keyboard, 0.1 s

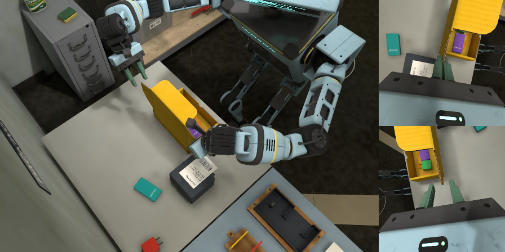R -184 923 688, 35 85 -39, -75 0 -66, 36. L 20 943 446, -33 86 39, 75 -2 66, 2. Base. Camera 1116, 0 88 47, 100 0 0

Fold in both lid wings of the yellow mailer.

R> d3 f7 s4 L> x2
